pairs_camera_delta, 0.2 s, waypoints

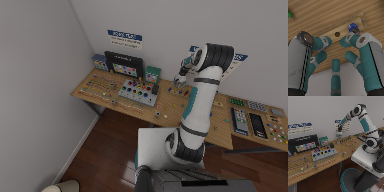R 328 -107 943, 0 55 84, 17 -82 54, 36, tips 0 -26 146, 24 -8 146, 15 21 146, -15 21 146, -24 -8 147. Base. Camera 902, 0 -55 -84

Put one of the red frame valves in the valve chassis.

position x=+51 y=+15 z=+3 rotation rx=-0.1 ry=+1.4 rz=+2.1 grip=-1 thumb thumb_x=+0 thumb_y=+0 thumb_z=+0 index index_x=+0 index_y=+0 index_z=+0 middle middle_x=+1 middle_y=+1 middle_z=+0 ring ring_x=+0 ring_y=+0 ring_z=+0 little little_x=+0 little_y=+0 little_z=+0
